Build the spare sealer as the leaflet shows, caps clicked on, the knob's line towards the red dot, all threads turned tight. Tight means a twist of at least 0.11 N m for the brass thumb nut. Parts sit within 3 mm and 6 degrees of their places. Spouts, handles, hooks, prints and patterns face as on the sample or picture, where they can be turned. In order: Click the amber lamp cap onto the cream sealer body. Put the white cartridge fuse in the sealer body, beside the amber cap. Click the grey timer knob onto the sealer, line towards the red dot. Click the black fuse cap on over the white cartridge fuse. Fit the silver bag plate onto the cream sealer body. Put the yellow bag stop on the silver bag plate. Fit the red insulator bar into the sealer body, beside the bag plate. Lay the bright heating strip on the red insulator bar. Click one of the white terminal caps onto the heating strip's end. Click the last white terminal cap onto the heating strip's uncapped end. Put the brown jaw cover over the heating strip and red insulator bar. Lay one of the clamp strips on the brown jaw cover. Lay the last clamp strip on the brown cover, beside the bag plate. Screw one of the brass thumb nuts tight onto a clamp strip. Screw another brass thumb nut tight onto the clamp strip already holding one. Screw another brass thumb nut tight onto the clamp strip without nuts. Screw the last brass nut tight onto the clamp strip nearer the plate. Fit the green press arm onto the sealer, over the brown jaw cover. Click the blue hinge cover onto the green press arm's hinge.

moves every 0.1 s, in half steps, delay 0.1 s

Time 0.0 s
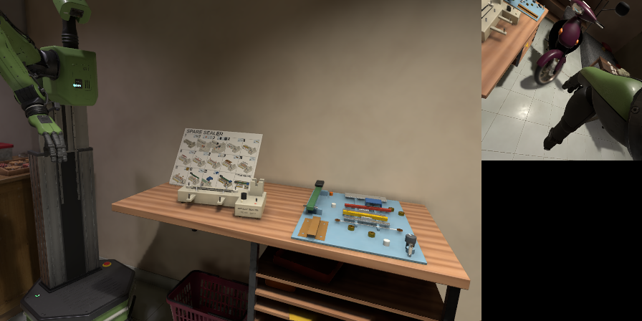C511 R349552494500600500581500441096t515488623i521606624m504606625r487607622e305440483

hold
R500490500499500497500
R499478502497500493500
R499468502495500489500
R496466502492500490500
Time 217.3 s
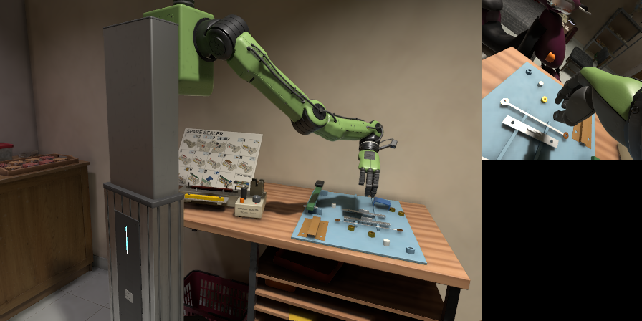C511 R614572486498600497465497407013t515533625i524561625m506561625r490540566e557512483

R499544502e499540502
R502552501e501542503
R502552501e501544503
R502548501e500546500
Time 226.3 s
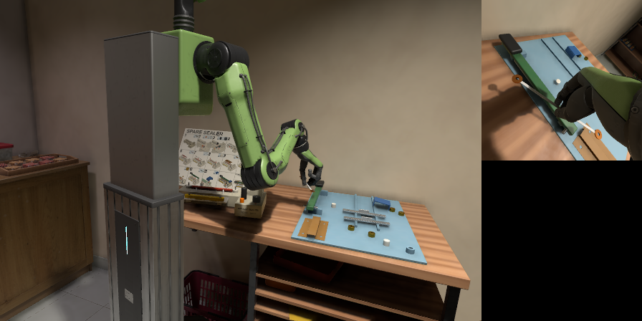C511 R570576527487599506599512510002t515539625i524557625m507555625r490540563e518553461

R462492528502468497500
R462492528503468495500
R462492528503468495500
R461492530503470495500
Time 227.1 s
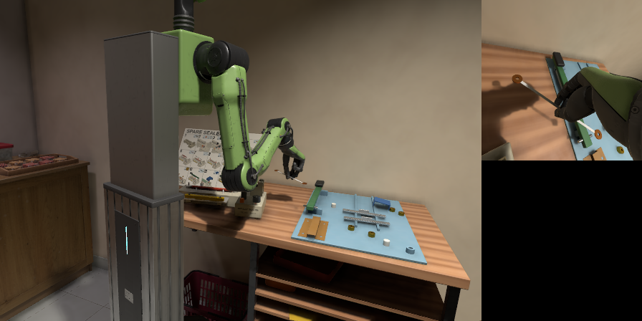C511 R555573539493600504585504553002t515539624i524557625m507555625r490540563e503557468

R458490527503468492500
R458490527501468491500
R459488526501470491500
R465488525502474494500
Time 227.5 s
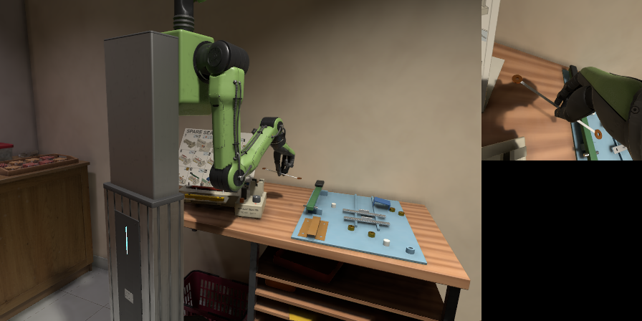C511 R547571544498600504571499570002t515539624i524557625m507555625r490540563e494558473

R471490519502480494500
R483494511501488496500
hold
hold
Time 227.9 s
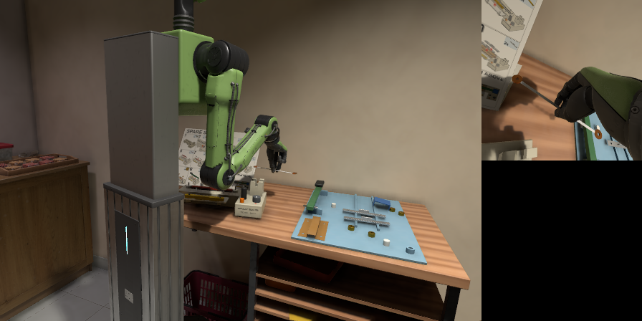C511 R541569548502600505560495580002t515539624i524557625m507555625r490540563e487558477

hold
B497500504
B490500514
B480499530
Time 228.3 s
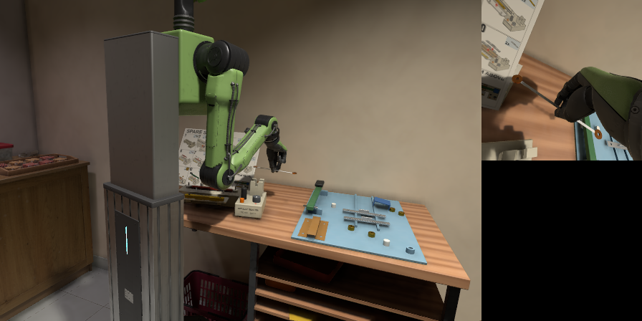C511 R541569548502600505559495580002t515539625i524557625m507555625r490540563e487558477

R497498498 B469499547
B459498560
R496498499 B452497570
B448496578
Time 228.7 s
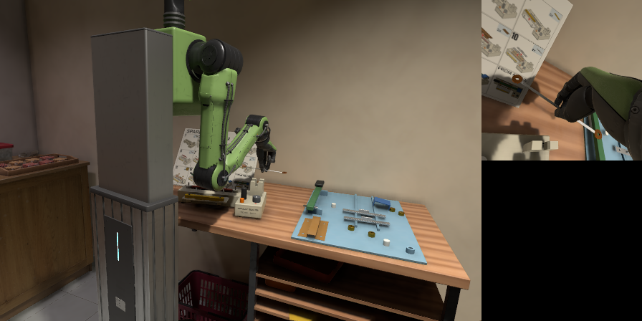C511 R527569549501600505551495586002t515539624i524557625m507555625r490540563e481558472

R500498500500498500500 B445495580
R500500500 B445495579
R500500500500500500500 B448496574
R501500498 B453496566
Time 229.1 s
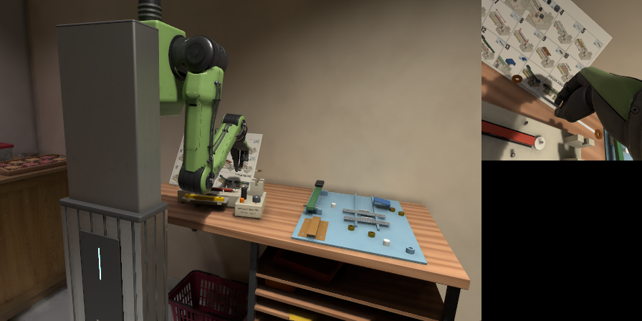C511 R500569546501600505530495595002t515539624i524557625m507555625r490540563e471558462

B460497556
B469497543
B480498526
R501502503 B491499510
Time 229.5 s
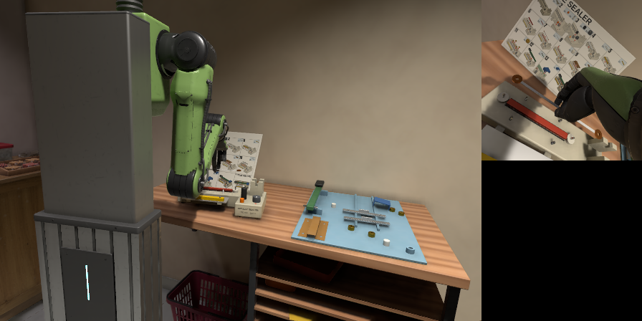C511 R479569540500600505513495599002t515539624i524557625m507555625r490540563e466558452

R503502502
hold
hold
hold
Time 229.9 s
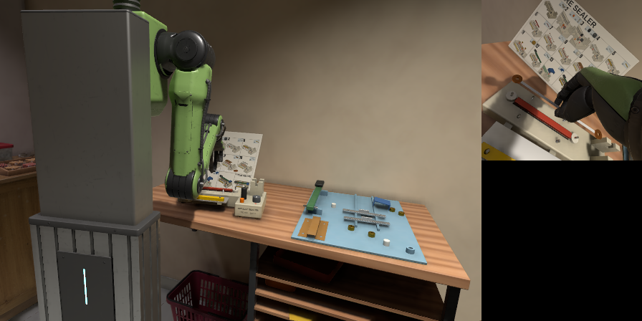C511 R478569539500600505512495599002t515539624i524557625m507555625r490540563e466558450

hold
hold
R499500502
hold
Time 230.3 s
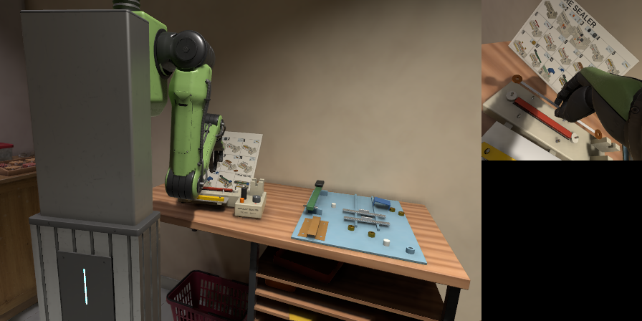C511 R478569539500600505512495599002t515539624i524557625m507555625r490540563e466558450

hold
hold
B502500504
B510500517
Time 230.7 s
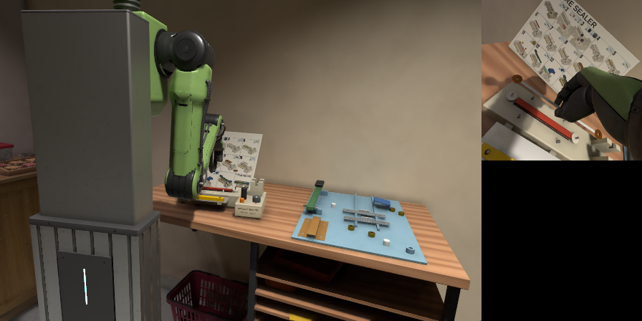C511 R478569539500600505512495599002t515539624i524557625m507555625r490540563e465558450

B520501536
R498502506 B528501551
B528502554
B522501543
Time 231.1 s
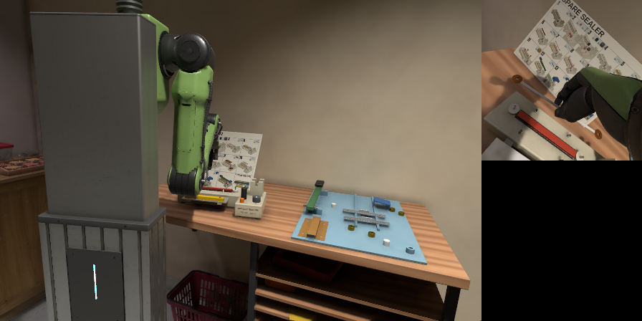C511 R471569549499600505504495600002t515539624i524557625m507555625r490540563e465558460

B512501525
B511501512
R503496492 B522501514
B538501524
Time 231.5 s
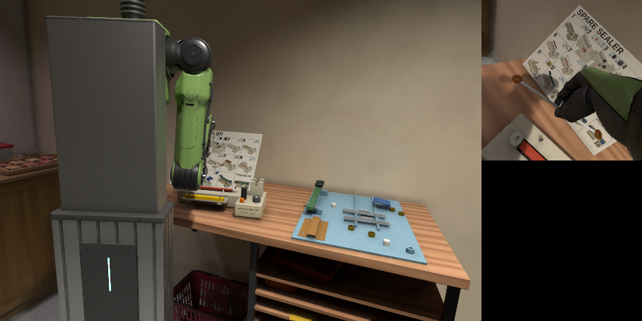C511 R462569559499600505495495600002t515539624i524557625m507555625r490540563e465558471

B548502533
B548502534
B538502527
R499496490 B521501514
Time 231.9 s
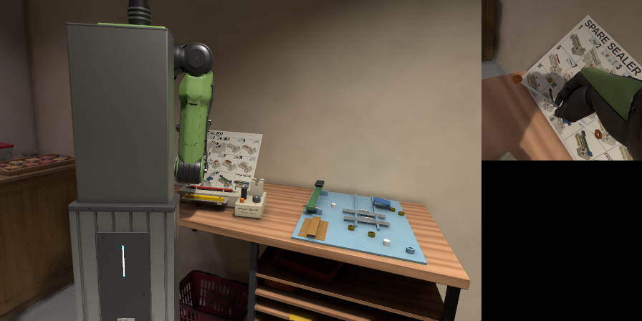C511 R454569581499600504488496599002t515539624i524557625m507555625r490540563e463558491

hold
hold
hold
hold
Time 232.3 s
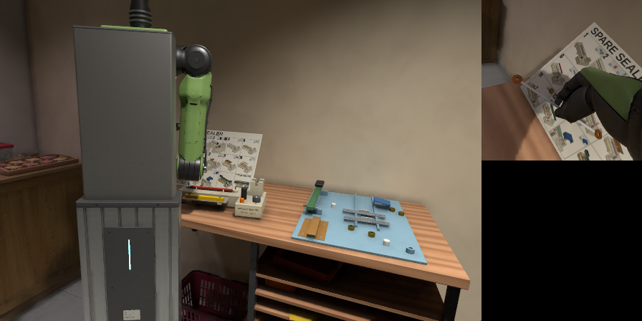C511 R450569585498600505485495599002t515539624i524557625m507555625r490540563e462558497

hold
hold
hold
R520504484503506499500
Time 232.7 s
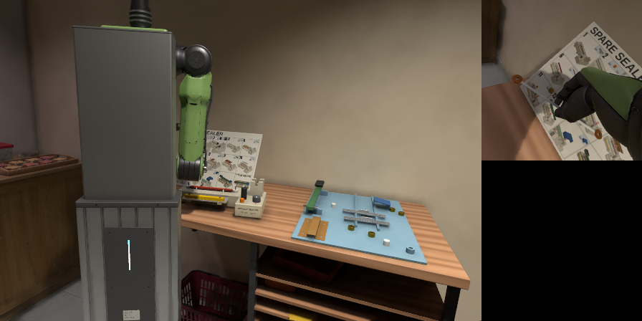C511 R451569585498600505485495599002t515539624i524557625m507555625r490540563e462558497

R541512474507512497500
R560516460511518498500
R567514453513518499500
R568512447513516499500
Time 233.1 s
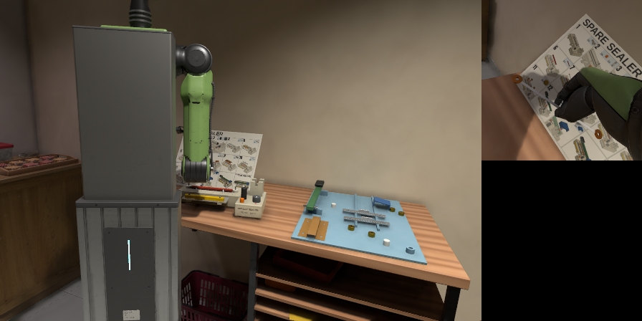C511 R458571581500600509492491599002t515539624i524557625m507555625r490540563e471558488

R566508447510512499500
R560506449508510503500
R555504450505506503500
R546502451501500506500
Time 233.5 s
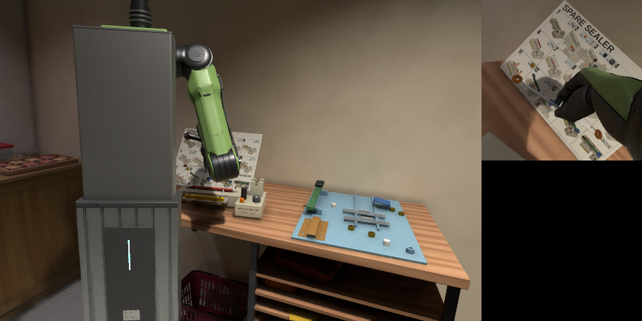C511 R471573570501599516502484599002t515539624i524557625m507555625r490540563e495549471

R538502453498498506500
R531502456495496508500
R525502459492494509500
R520502458486492510500
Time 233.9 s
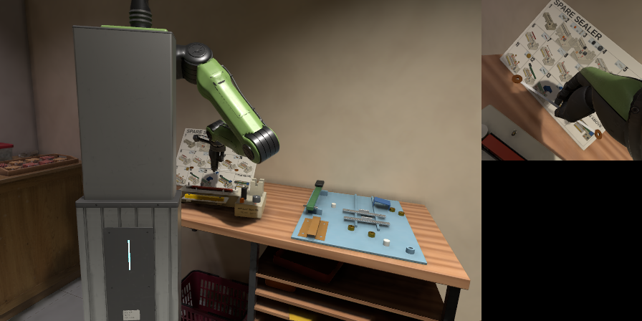C511 R479573560496599516502485599002t515539624i524557625m507555625r490540563e522529466

R516502458483492511500
R512504460479490510500
R505504463477490509500
R502504468478492507500
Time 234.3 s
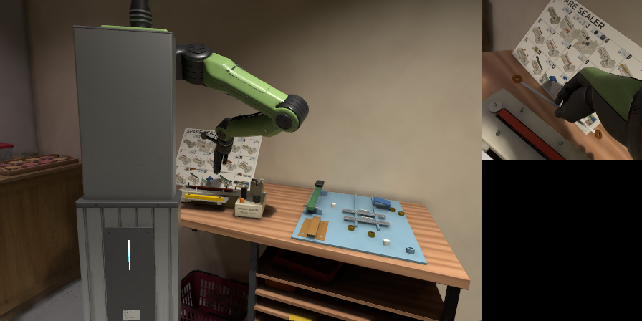C511 R482574551488599504496495600002t515539624i524557625m507555625r490540563e542506477

R499502473481494507500
R499502483488496504500
R500500493
hold
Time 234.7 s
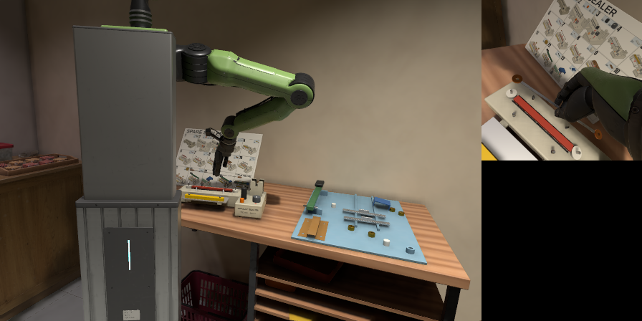C511 R482574545483598491491508599002t515539624i524557625m507555625r490540563e550491492

hold
R497504493501506503500
R493508486500512507500
R490510479501518510500
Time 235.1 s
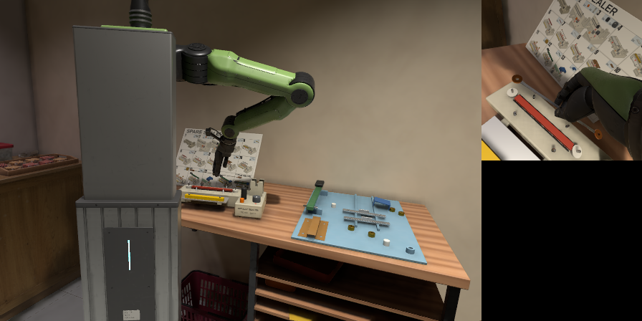C511 R482575544482598491492508599002t515539624i524557625m507555625r490540563e550492491

R488512478501520510500
R489512483502516504500
R493512488504512498500
R494514494504508493500
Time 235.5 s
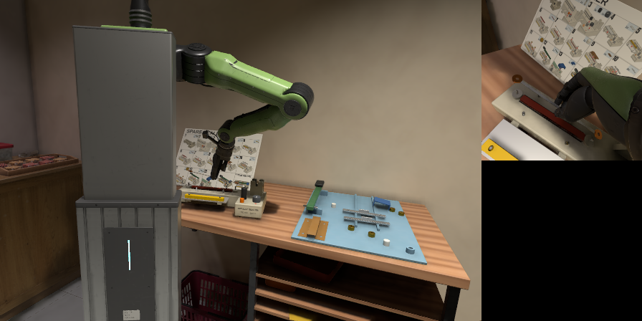C511 R479577540476597494505507600002t515539624i524557625m507555625r490540563e544501475

R495514497505506492500
R497514498503504488500
R496514499502502487500
R496514499500500486500
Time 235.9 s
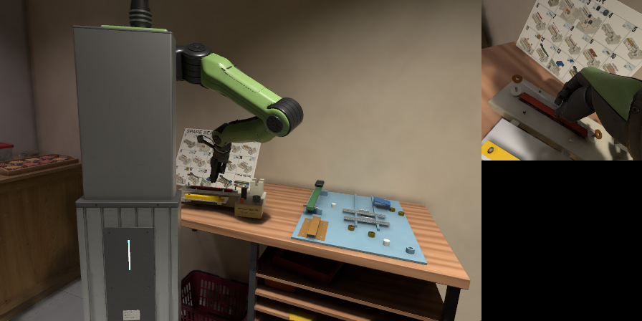C511 R479580540482598498510504599002t515539624i524557625m507555625r490540563e532513461

R496514499497500486500
R496512499496500488500
R497508501496500492500
hold
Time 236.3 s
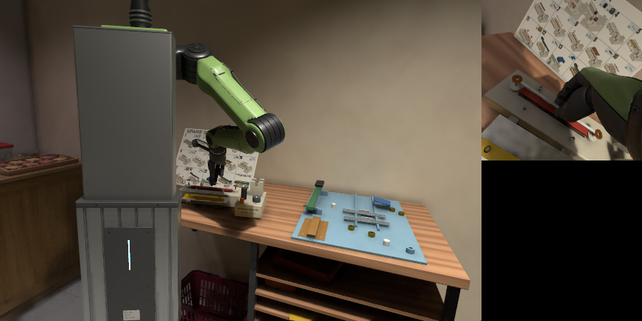C511 R478583540491600497510504599002t515539624i524557625m507555625r490540563e519523454

R500502500
R500500500500500500500
hold
hold
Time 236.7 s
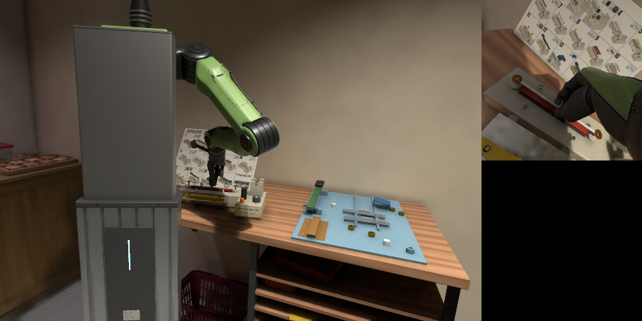C511 R478583539493600496510505599002t515539624i524557625m507555625r490540563e516525453

R499502502
R497502501498500499500
R498504499
R500504500
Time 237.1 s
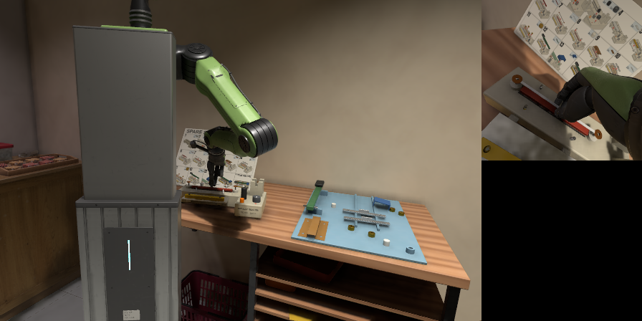C511 R478584540493600495511505599002t515539624i524557625m507555625r490540563e515526453

R500506500
R499504502
hold
R500500500
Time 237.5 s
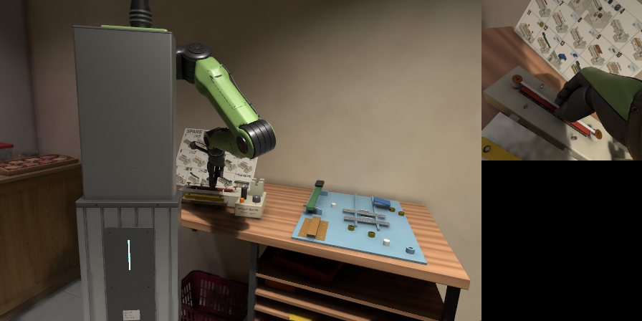C511 R478585540493600495511505599002t515539624i524557625m507555625r490540563e514527452

hold
hold
hold
R500502500
R499504502
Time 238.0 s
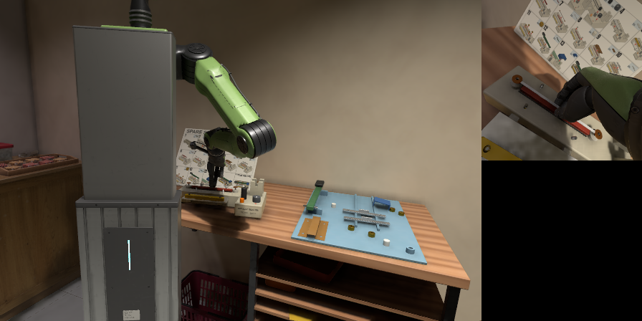C511 R478585539493600495511505599002t515539624i524557625m507555625r490540563e514526452

hold
R500504500
hold
hold
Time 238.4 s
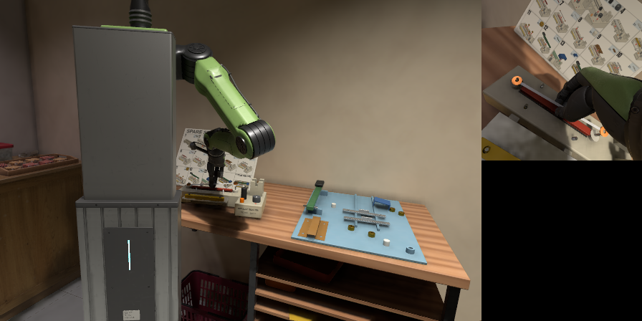C511 R478585540493600495511505599000t515541624i523557625m507553624r490540563e514527452

hold
Rt500498500i500501500m500502501
Rt500494500i500503500m500506501r500500502
Rt500491500i500505500m500508501r500500503
Rm500509501
Rm500508502
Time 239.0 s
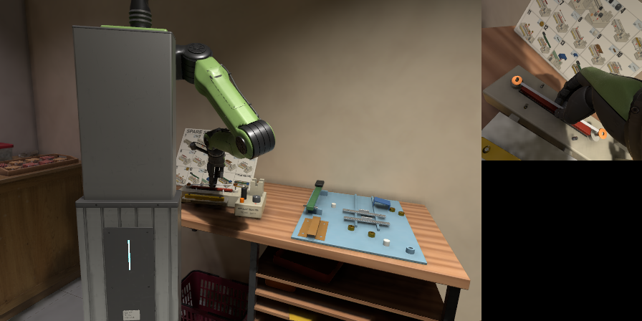C511 R478585540494600495511505599006t515537624i523559625m506556623r490540565e514527452

Rm500507502
Rt500499501m500504502
Rm500499500
hold
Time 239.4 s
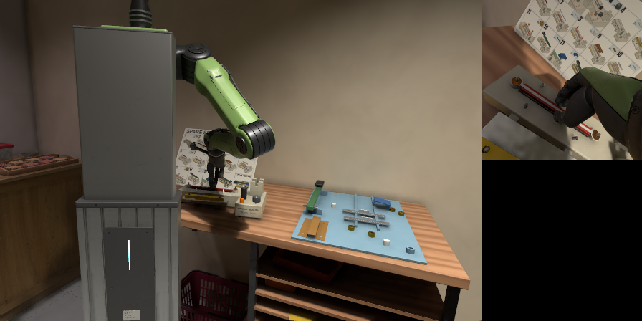C511 R478586540493600495511505599016t515532624i524562625m506565626r490540566e513527452

hold
R502488501502500504500m500499500
R504476501504500508500m500499500
R506472499505498515500
